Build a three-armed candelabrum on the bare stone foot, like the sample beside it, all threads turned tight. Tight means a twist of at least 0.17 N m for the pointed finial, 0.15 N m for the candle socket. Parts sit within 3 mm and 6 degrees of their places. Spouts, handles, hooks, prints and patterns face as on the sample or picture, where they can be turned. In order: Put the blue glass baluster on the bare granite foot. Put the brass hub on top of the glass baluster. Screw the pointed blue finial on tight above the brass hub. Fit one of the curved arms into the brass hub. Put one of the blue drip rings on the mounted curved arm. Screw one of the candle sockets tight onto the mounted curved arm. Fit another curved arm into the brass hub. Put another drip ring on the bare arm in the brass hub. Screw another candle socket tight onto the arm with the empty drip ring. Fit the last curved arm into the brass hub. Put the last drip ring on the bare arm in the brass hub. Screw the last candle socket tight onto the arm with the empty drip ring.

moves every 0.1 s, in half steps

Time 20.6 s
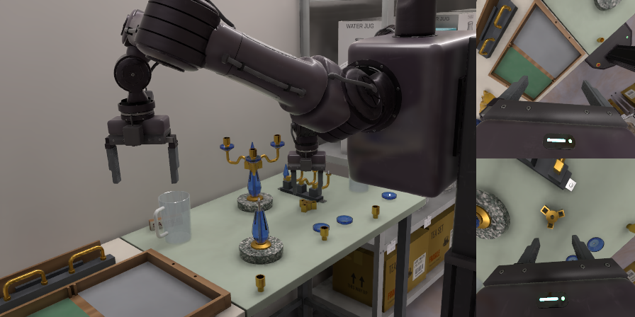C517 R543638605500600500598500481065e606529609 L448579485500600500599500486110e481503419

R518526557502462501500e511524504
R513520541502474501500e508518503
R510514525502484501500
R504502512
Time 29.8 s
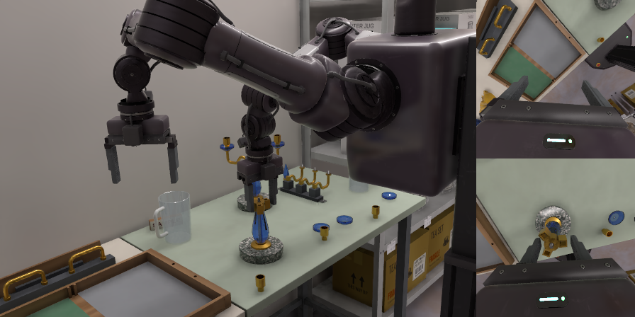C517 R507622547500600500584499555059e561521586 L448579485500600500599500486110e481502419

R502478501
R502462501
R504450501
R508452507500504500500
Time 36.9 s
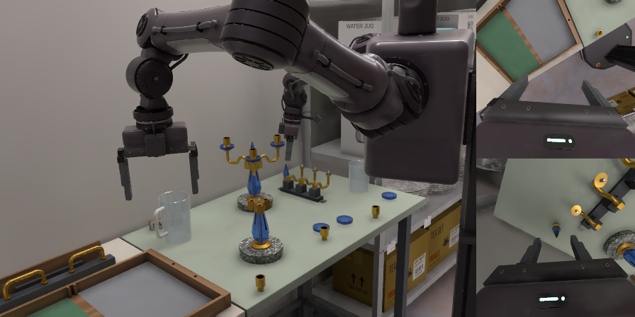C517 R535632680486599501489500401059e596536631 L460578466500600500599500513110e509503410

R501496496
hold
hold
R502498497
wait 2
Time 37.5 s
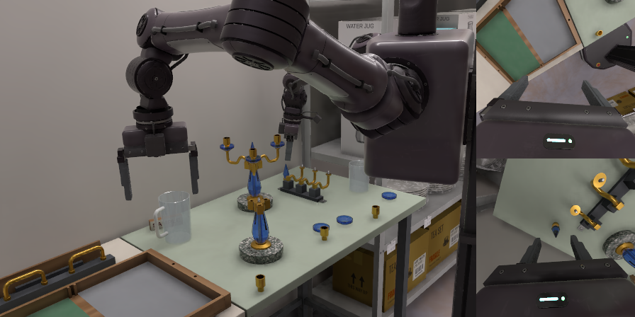C517 R535632680486599501489500401059e596536631 L460578466500600500599500513110e509503410

R494512498500500500486
R488526497
R489536498
R497540498
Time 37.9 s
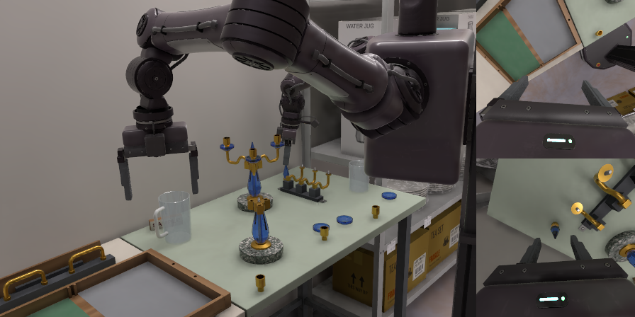C517 R532637680486599501489500401059e592539630 L460578466500600500599500513110e509503410

R501542498
R504542498
R502542497
R501540498
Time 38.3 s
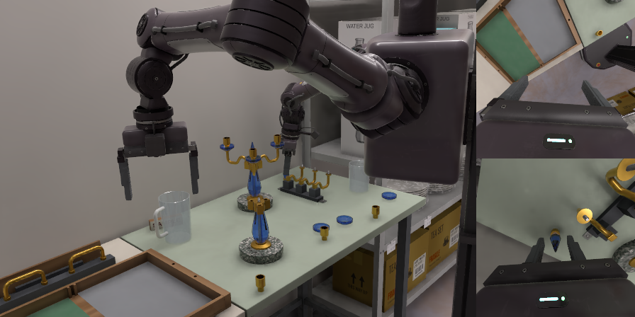C517 R533648680486599501489500401045e589544629 L460578466500600500599500513110e509503410

R501532498
R501520498
R502508497
R502500497
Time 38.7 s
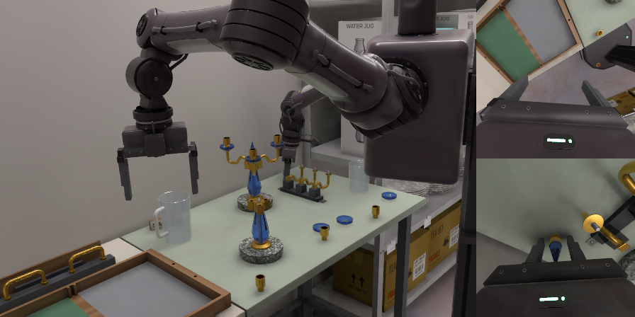C517 R532653680486599501489500401045e587548628 L460578466500600500599500513110e509503410

hold
hold
R501498498500500500474
hold
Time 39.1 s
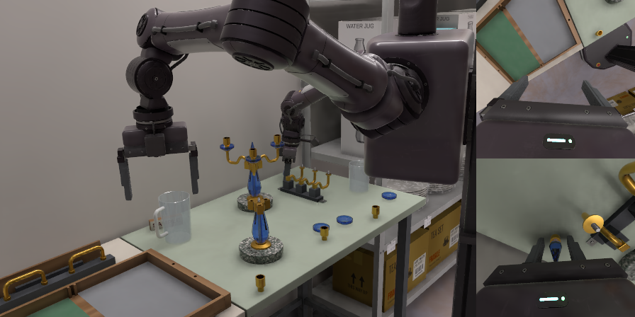C517 R532653680486599501489500401045e587548628 L460578466500600500599500513110e509503410

hold
hold
hold
hold
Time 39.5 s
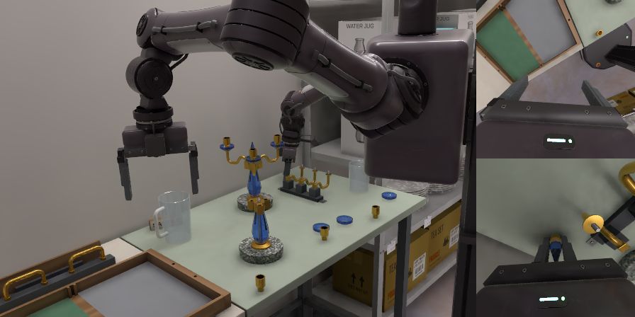C517 R532653680486599501489500401023e587548628 L460578466500600500599500513110e509503410

R502494497500500500494
R502478497
R501458496502496501500
R499438484504480498500
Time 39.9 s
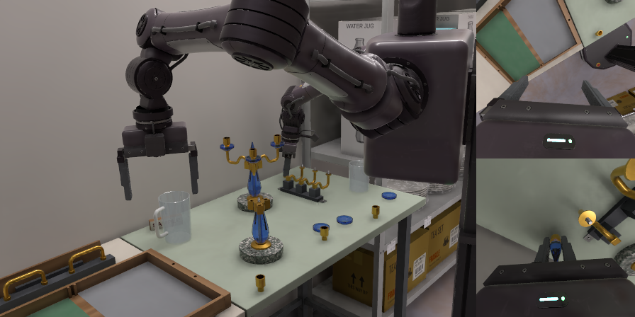C517 R532647679486599502493501400022e590545629 L460578466500600500599500513110e509503410

R498422474505462496500
R495406465508446496500
R494396459509436494500
R494392455507432493500
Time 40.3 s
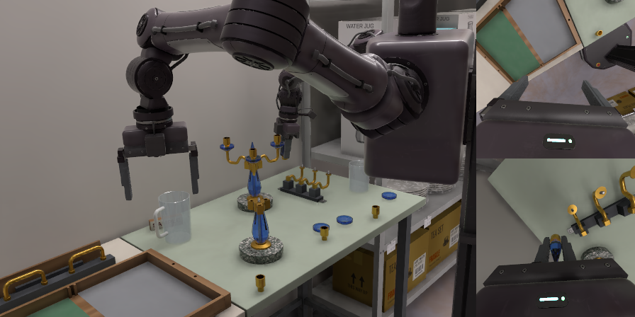C517 R531626672489599503535506407022e597533631 L460578466500600500599500513110e509503410

R491392453507432493500
R492394448506432492500
R491396446506432492500
R490406444505436493500e493448488
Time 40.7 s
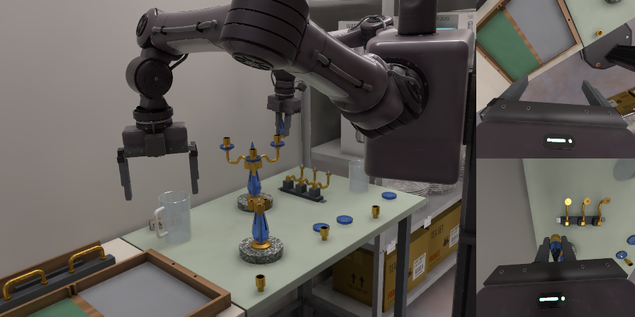C517 R529603661493600503578507437022e601523630 L460578466500600500599500513110e509503410

R491418446505442493500
R491440446503450495500
R487466440502456494500
R484484424502452494500
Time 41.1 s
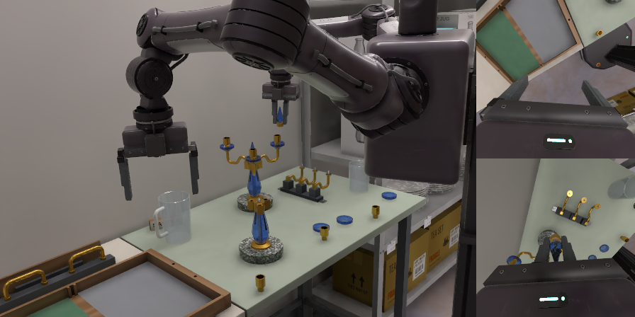C517 R526592648496600503596504472022e600516628 L460578466500600500599500513110e509503410

R481492404502442494500
R478496393502436494500e470472487
R477498388502434494500e462466481
R477498385500432493500e453466477
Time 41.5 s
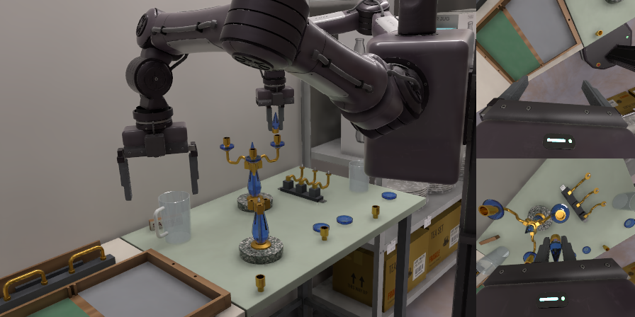C517 R521592624500600504598499522022e595510625 L460579466500600500599500513110e509503410

R479500386498432492500e445460470
R479500389498432492500e439464465
R477500388498432492500e437474464
R477506388497432493500e432480461
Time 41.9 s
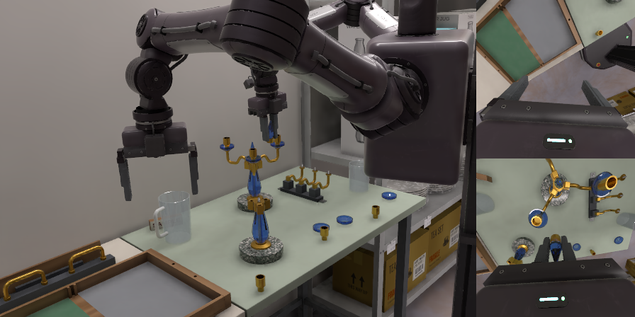C517 R515593599504600505573494569022e583503618 L460579465500600500599500513110e509503410

R478512390497432493500
R480522392496432492500
R480530392496432492500
R478534393496432492500
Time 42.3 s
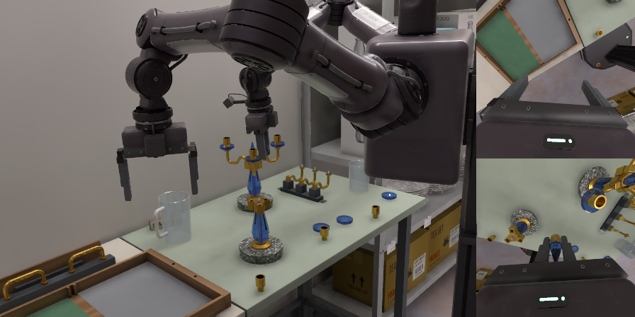C517 R511597577507600506533492594022e566501608 L460579465500600500599500513110e509503410

R479534396494434491500
R481532400493436493500
R484530409495440494500
R486528428493450495500
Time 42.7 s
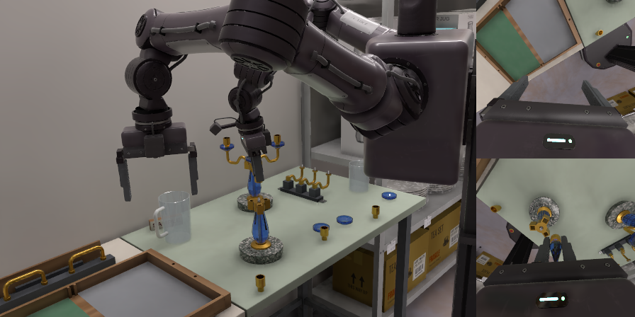C517 R506606552512599506478496598022e551503593 L460579465500600500599500513110e509503410

R490526447493460495500
R497522469495472497500
R499516487498482499500
R502508497
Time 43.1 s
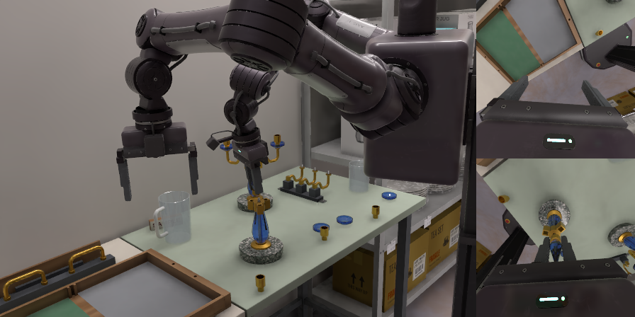C517 R504611546513599506460499592022e546506586 L460579465500600500599500513110e509502410

hold
hold
R502498501
hold
R504502501
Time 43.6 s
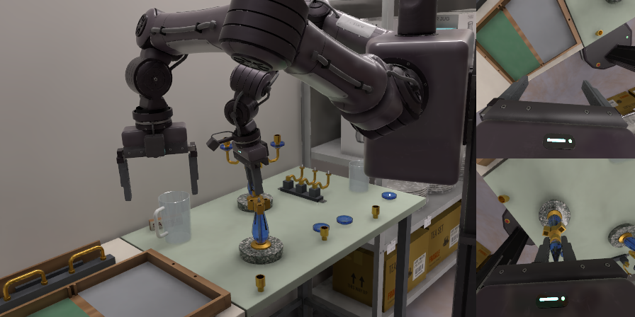C517 R504611546512599506460499592022e545506586 L460579465500600500599500513110e509503410

R509506501
R509506501
R506506502
R504506501
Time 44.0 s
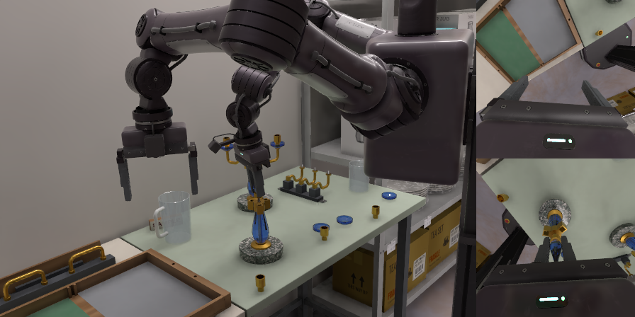C517 R505612546513599506460499592022e545507587 L460579465500600500599500513110e509503410

R504506501
R503508502
R502508501
R503508499
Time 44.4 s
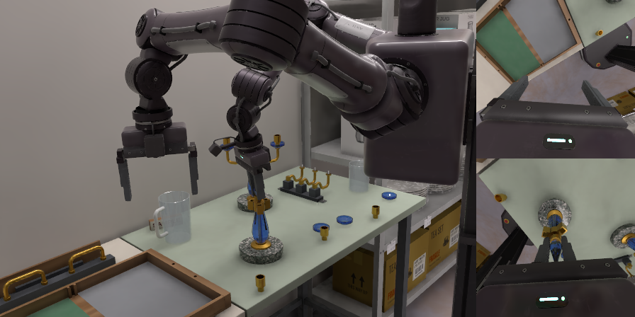C517 R505615546513599506460499592022e545508587 L460579465500600500599500513110e509503410

R503506499
R503498499
hold
hold
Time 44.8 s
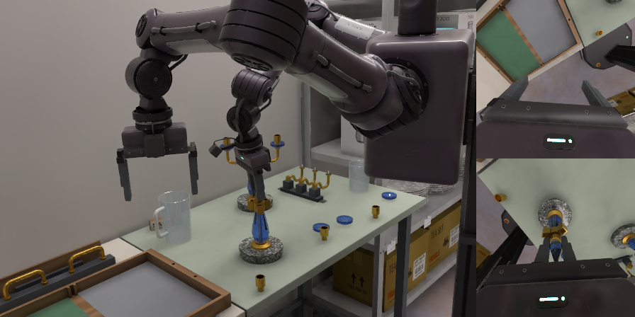C517 R505615546513599506460499592022e545508587 L460579465500600500599500513110e509503410

hold
hold
hold
R501498498500500500512
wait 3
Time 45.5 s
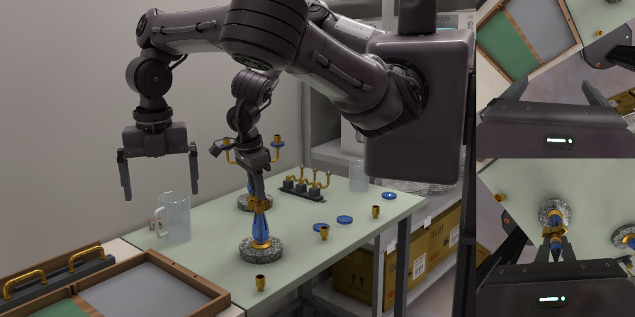C517 R505615546513599506460499592022e544508586 L460578465500600500599500513110e509503410

hold
hold
R503500502498500503500
R503500502495500511500
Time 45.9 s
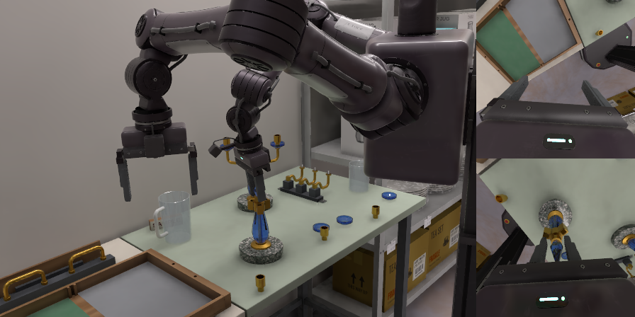C517 R505615546512599506460500592034e545508587 L460579465500600500599500513110e509503410

R503500502491500516500
R503498502493500517500
R502498501495500514500
hold
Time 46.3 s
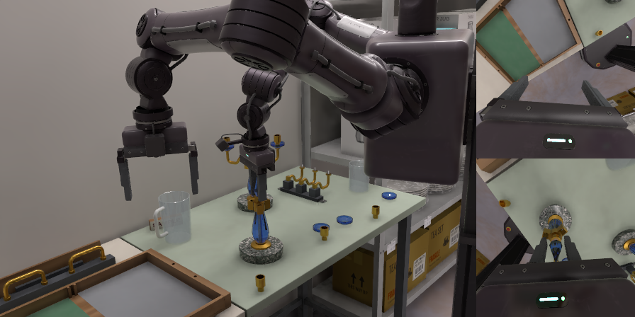C517 R505615546500600501460499592034e549508594 L460578465500600500599500513110e509503410

hold
hold
hold
hold
